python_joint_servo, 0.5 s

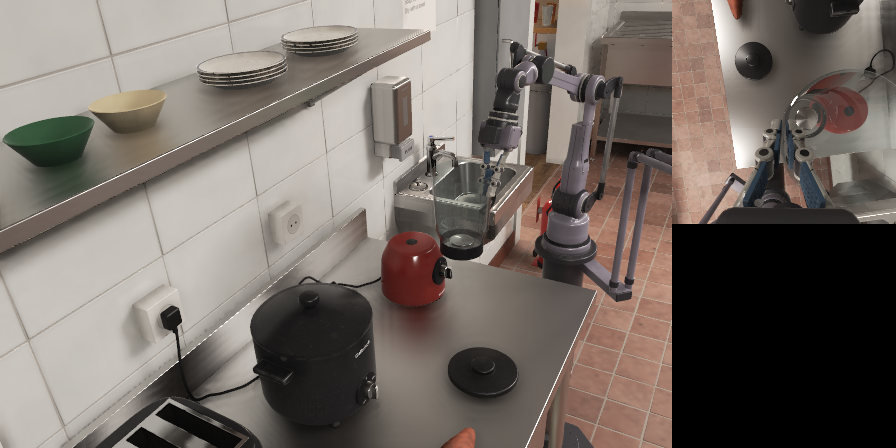R joints -32 -5 68 1 71 -5, 352 221 1237, 28 18 -94, 60 -80 2, 6. Camera 887 1356 1820, -14 -87 -47, -97 21 -9
arm.servo_j([-0.554, -0.093, 1.178, 0.011, 1.232, -0.090])
arm.gripper.move(0.006)

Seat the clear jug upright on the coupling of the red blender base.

arm.servo_j([-0.412, 0.111, 1.054, -0.079, 1.238, 0.152])
arm.gripper.move(0.001)
